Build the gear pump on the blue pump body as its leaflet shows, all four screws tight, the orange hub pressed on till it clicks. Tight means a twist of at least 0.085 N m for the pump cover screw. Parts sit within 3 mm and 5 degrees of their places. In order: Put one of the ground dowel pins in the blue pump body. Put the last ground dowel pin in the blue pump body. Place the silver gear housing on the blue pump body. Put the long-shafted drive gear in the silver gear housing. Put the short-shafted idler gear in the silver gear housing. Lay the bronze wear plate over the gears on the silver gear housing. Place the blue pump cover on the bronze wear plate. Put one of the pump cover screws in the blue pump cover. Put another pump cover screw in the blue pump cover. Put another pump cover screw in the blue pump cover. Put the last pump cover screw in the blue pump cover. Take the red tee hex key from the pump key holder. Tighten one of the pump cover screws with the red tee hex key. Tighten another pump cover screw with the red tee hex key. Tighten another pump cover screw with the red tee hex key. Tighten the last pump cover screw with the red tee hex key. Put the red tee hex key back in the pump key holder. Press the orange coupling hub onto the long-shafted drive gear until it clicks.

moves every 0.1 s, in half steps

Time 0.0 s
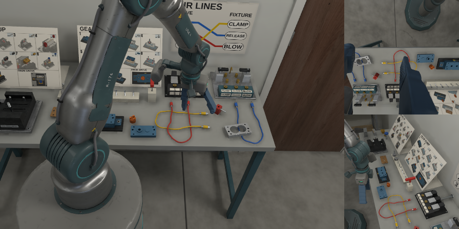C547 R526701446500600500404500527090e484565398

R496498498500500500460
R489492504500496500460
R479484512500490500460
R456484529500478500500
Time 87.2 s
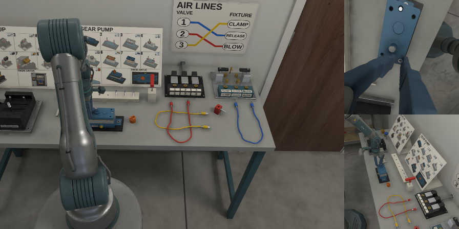C547 R423749474499600499502499400016e437612415

R501472498
R501462498
R504460502500500500503
R512466521
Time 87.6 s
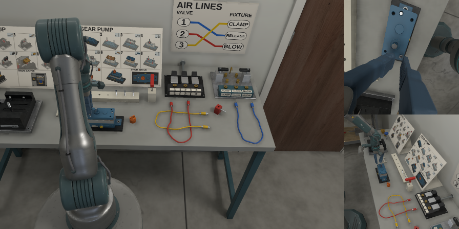C547 R424742475499600499502499400016e438610411

R524472546
R534482571
R541492583
R542498590503500499500
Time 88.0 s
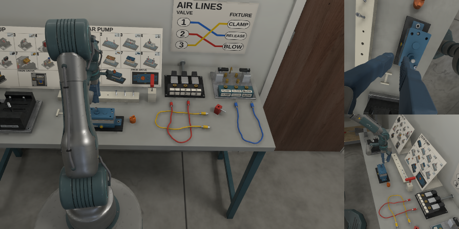C547 R431739491499600498502498400019e441613417

R542498590
R542498590
R544498591503500499500
R542500590
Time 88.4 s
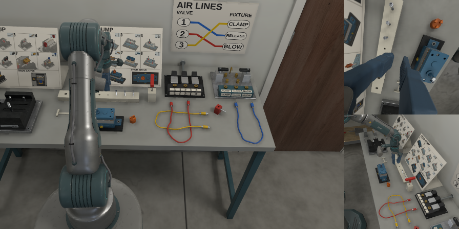C547 R440739511499600499502499400019e444623429

R540506585
R529532559
R518556531
R506556510
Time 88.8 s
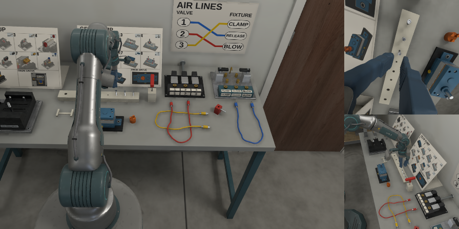C547 R445748522500600499502499400019e447634439

R502540501
R500520496503500499500
hold
hold
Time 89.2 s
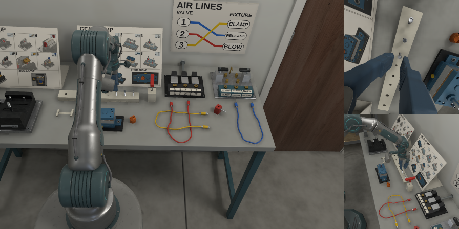C547 R445752522500600500502500400019e447636441

R501496498
R501498498
R502508496
R502518496
R502526496
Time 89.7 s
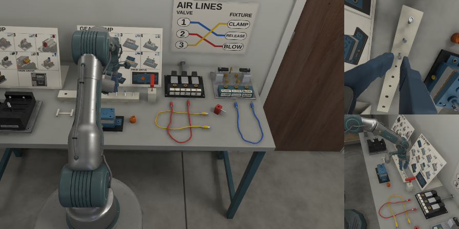C547 R445754522500600500502500400019e447637442

R501528498
R501524498
R500514500
R502504501
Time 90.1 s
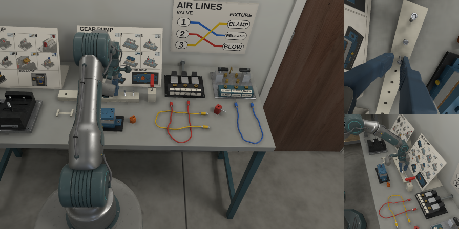C547 R445760522500600500502500400019e447640444

hold
hold
R501496498500500500481
hold
hold
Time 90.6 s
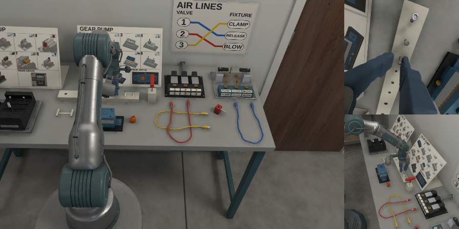C547 R445760522500600500502500400018e447641444

hold
hold
hold
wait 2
R501490498
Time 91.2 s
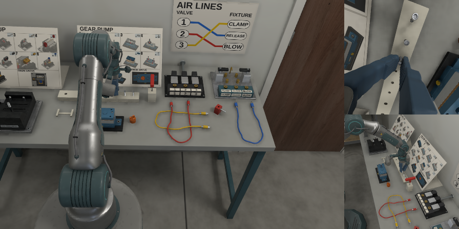C547 R445760522500600500502500400008e447641444

R501480498
R501472498
R502466496
R502460496
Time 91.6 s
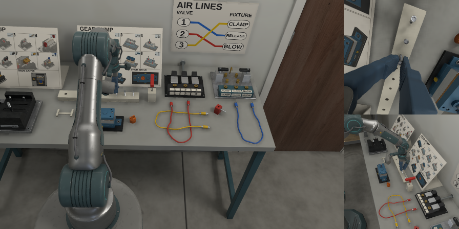C547 R445756523500600500502500400008e447638443

R500454496
R497440492
R491428482
R479430461
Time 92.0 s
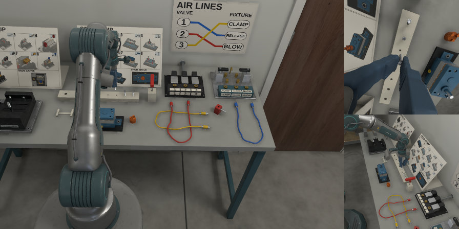C547 R444743521500600500502500400008e447632438

R467442436
R457466420500500500500
R453484411
R451496410
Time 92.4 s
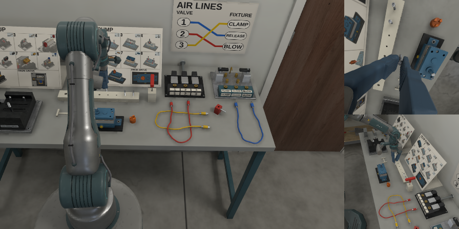C547 R435736506500600501502501400008e443620425

R451498410
R454500414
R457502420
R471514445
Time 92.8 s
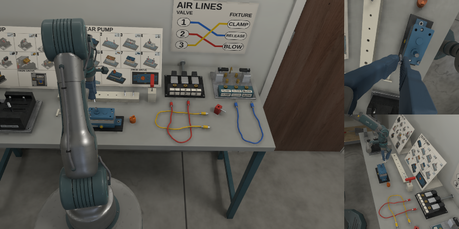C547 R425736488501600501502501400008e439612415

R488522471
R498518490
hold
hold
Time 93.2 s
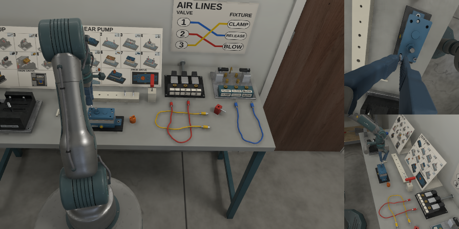C547 R423740485500600500502500400008e438612415

hold
hold
hold
R501502498
R499506497498502499500
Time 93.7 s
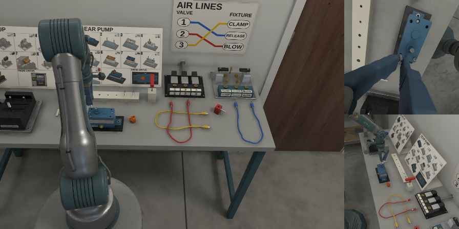C547 R423740485500600500502500400008e438612415

R499508497
R501508498
R502508496
R502508496
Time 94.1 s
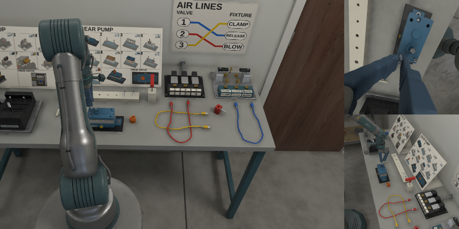C547 R423742485501600499502499400008e437614417

R502508496
R501508498
R501508498
R501508498
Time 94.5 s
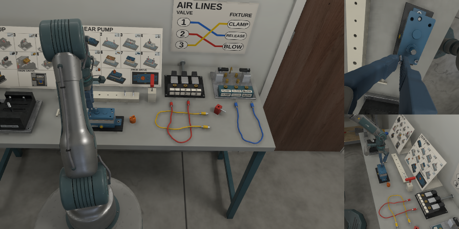C547 R423745485501600499502499400008e437614418

R502508496
R502508496
R502508496
R501510498
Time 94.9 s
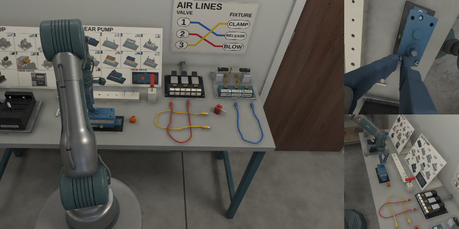C547 R423747485501600499502499400008e436615419

R501510498
R501508498
hold
R502498496
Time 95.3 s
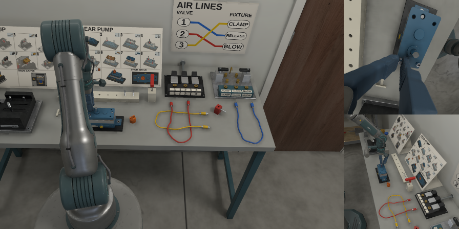C547 R423749485501600499502499400008e436616420

hold
hold
R503498499499500502515
R501498498499500502508
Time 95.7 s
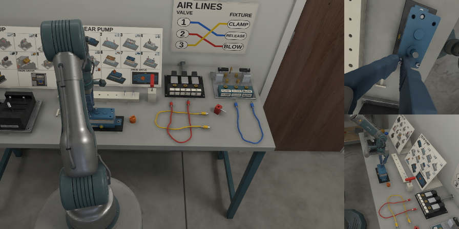C547 R423749485500600499502499400008e436616420

R502498496
hold
hold
hold
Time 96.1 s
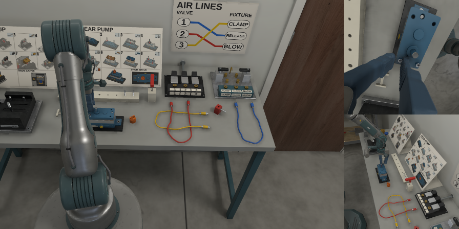C547 R423749485500600499502499400016e436616420

R501486498
R501472498
R501462498
R506460501503500499503
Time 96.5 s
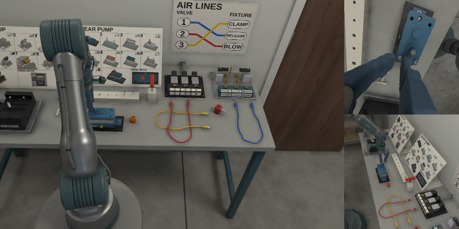C547 R423744485500600499502499400016e437615418

R521464520
R541470543
R559484565
R569494577500498500500
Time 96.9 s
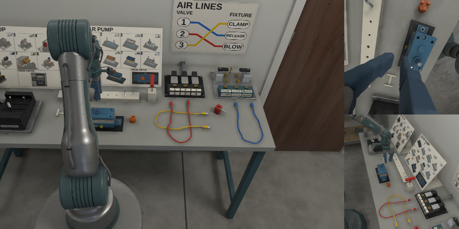C547 R433739495500600499502499400019e441615420

R573498581
R576498581
R574500580503500499500
R571506576
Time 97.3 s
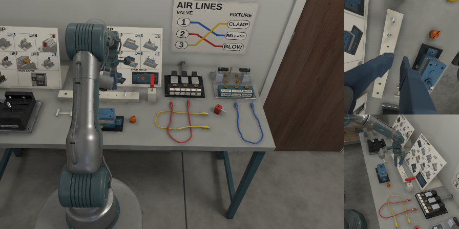C547 R448740513500600499503499400019e448624431

R561530566
R548552551503500499500
R529556528
R511544510
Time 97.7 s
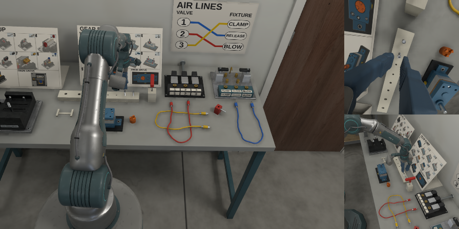C547 R457750522500600499503499400019e453635440

R501522498
hold
hold
R501498498
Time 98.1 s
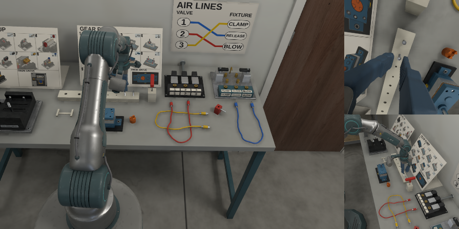C547 R457752522500600500503500400019e453637441

R501500498
R502508496
R501518494
R502526496
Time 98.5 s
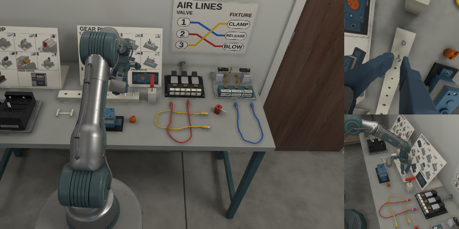C547 R457755522500600500503500400019e453637442

R500528500
R500524500
R500516500
R502504501
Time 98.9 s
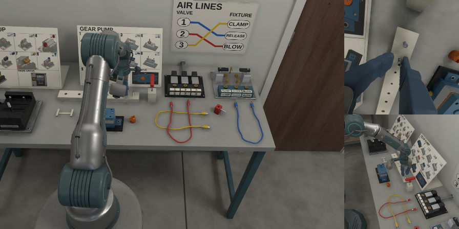C547 R457760523500600500503500400019e453640444

hold
hold
R501498498500500500481
hold
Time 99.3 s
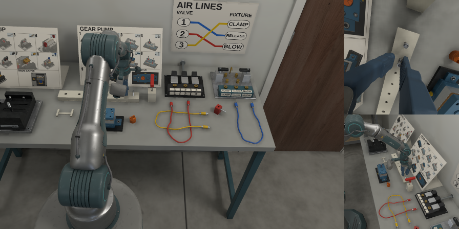C547 R457760523500600500503500400010e453641444

hold
hold
hold
hold
R501490498502500501500
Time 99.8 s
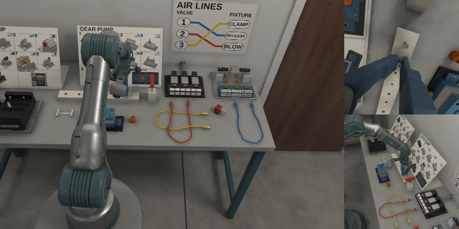C547 R457760523500600500503500400008e453641444

R501480498
R502470496
R499466497
R499460497
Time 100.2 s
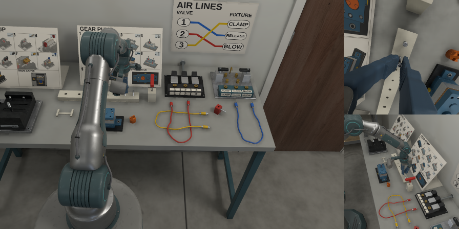C547 R457755523500600501503501400008e453638442

R500454496
R501436489
R496424476
R490428448
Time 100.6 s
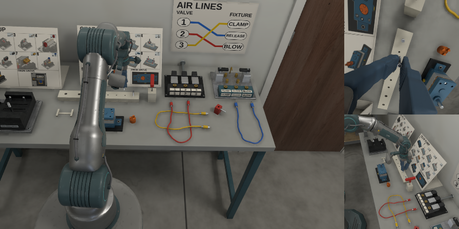C547 R457743521500600501503501400008e453631437

R485446419
R481468399
R478486393
R477498390
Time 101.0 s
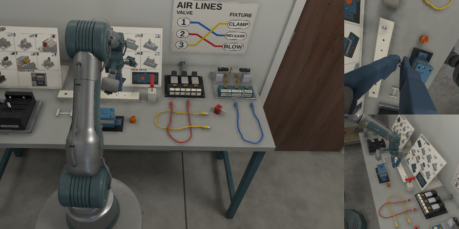C547 R452736501500600502503502400008e451617422

R479500391
R480498392497502501500
R480500401
R486514430
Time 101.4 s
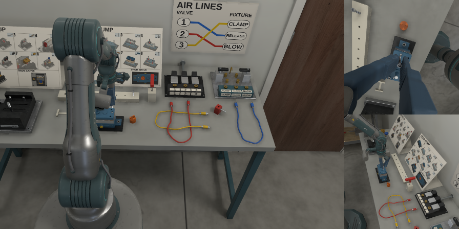C547 R448736482500600501502501400008e449607408

R492524462
R498520486
hold
hold
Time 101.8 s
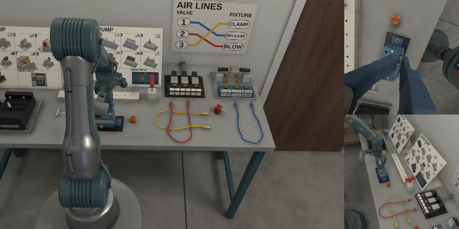C547 R447740475500600500502500400008e448607408

hold
hold
hold
R501502498498500499500
R502506496
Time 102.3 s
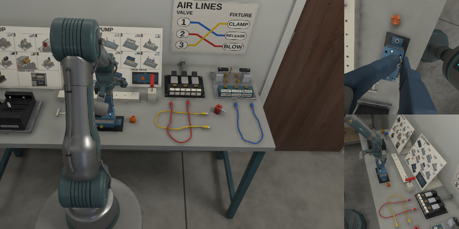C547 R447740475500600500502500400008e448608408

R501508498498500499500
R501508498
R501508498
R501508498
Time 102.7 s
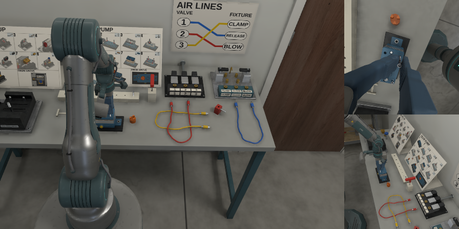C547 R447742475500600499502499400008e448609410

R501508498
R502508496
R502508496
R501508498
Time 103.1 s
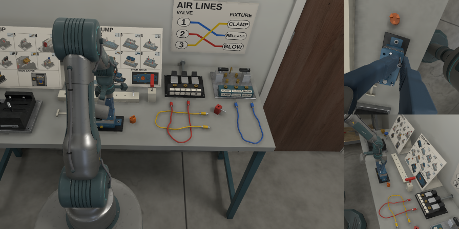C547 R447745475500600499502499400008e448609412

R501510498
R501510498
R500508496
R500508496
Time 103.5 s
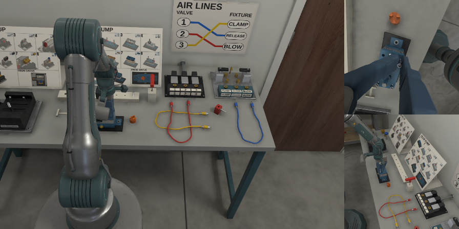C547 R447747475500600499502499400008e448610413

R501508498
R501508498
R501504498
hold
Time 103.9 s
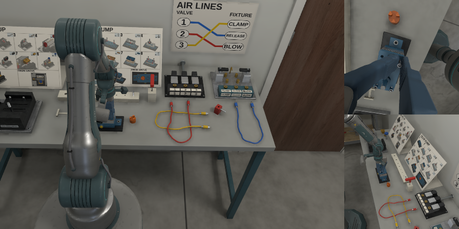C547 R447749475500600499502499400008e448611415

hold
R501498498500500500515
R501498498500500500508
hold
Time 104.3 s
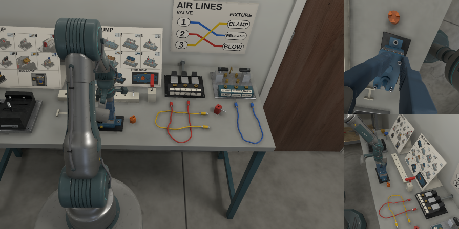C547 R447749475501600499502499400024e448611415

hold
hold
hold
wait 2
R501486498
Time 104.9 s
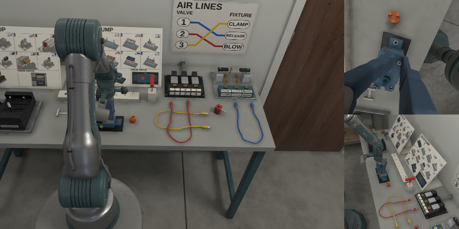C547 R447749475501600499502499400016e448611415

R502472496
R501462498
R503462504500500500503
R513474531
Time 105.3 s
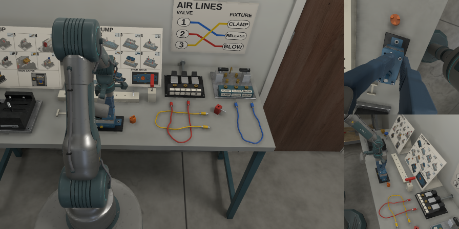C547 R447742476501600499502499400017e448609411

R529484564
R539494587502500501500
R543498598
R544498600
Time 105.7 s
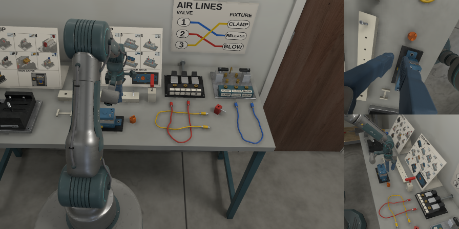C547 R456741495500600499502499400019e451615420

R545498603503498499500
R545500601
R543504598
R536522581
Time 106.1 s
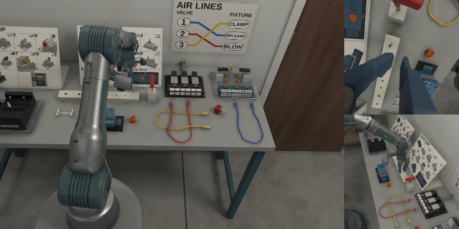C547 R465742516500600499503499400019e456627433

R526542560
R513548531
R505540512
R502520501
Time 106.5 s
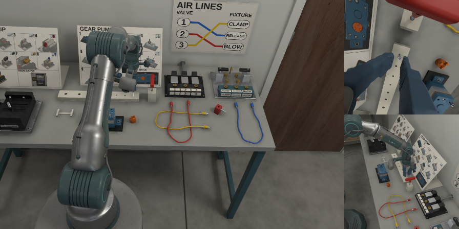C547 R468752523500600499503499400019e458637441

hold
R501498498
R501498498502500501500
hold
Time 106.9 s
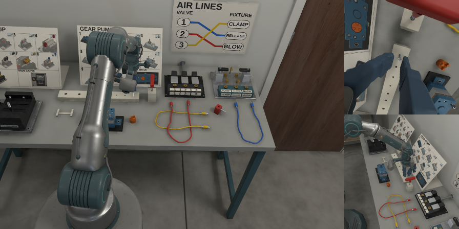C547 R468752523500600500503500400019e458638442

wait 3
R499496497
hold
hold
R499498497
hold
hold
R500508496
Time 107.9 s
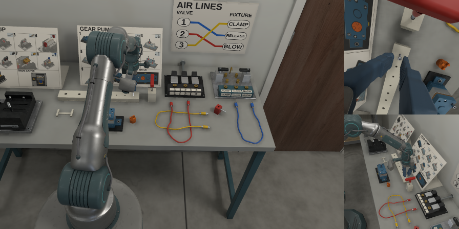C547 R467752523500600500503500400019e458637442

R501518494
R500528496
R501530498
R500524500
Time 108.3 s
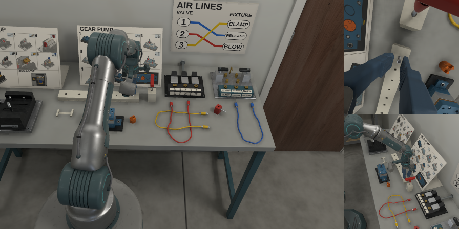C547 R467758522500600500503500400019e458640443

R502514501
R500504500
hold
R501496498500500500481
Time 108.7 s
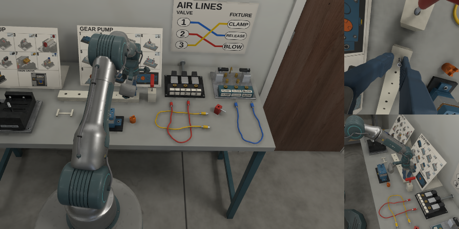C547 R467760523500600500503500400019e458641444

R501498498
hold
hold
hold
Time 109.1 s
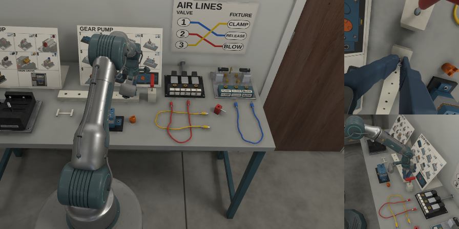C547 R467760523500600500503500400008e458641444

hold
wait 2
R501490498
R501480498
R501470498
